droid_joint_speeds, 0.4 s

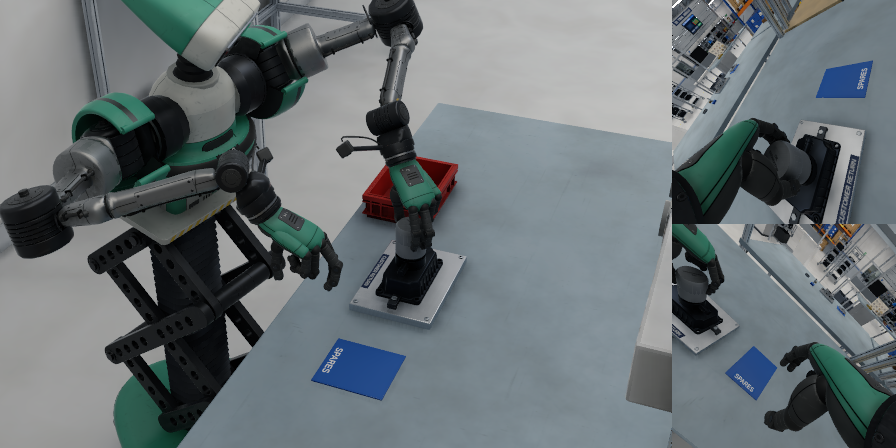R joints 112 70 -85 111 -91 70 -160, 518 -239 196, -1 0 -100, 92 40 -1, 70, tips 15 4 124, 24 90 126, 7 89 126, -10 40 66, -22 39 59. L joints 129 40 -117 111 79 -50 51, 529 61 119, 1 3 -100, -90 44 0, 50, tips 14 -15 124, 25 -79 125, 7 -80 126, -10 -43 56, -22 -41 51. Torso joints 218. Base. Camera 1356 -1235 1151, -51 66 -55, 80 60 -2

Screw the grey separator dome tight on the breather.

[0.01, 0.00, 0.00, 0.00, 0.00, 0.01, 0.00, 0.27, 0.000, 0.000, 0.000, 0.000, 0.000, 0.000, 0.000, 0.000, 0.000, 0.000, 0.000, 0.000, 0.000, 0.000, 0.000, -0.64, 0.16, 0.66, -0.49, 1.17, -0.15, -2.65, 0.63, 0.000, 0.000, 0.000, 0.000, 0.000, 0.000, 0.000, 0.000, 0.000, 0.000, 0.000, 0.000, 0.000, 0.000, 0.000, -0.002, 0.000, 0.000, 0.000]
